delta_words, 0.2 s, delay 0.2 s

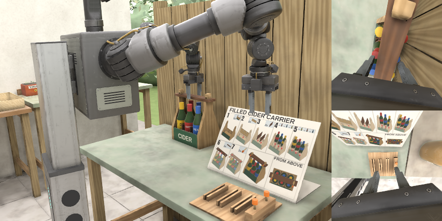R 310 261 1022, 2 100 2, 81 -1 -59, 42. L 142 327 1677, 0 100 0, 80 0 59, 66. Camera 592, -1 23 97, 100 5 0

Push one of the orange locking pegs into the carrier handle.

R right 4 down 48 near 22 tipaway 9 ccw 14 tipright 4 L left 15 up 46 near 4 tipaway 0 close 1
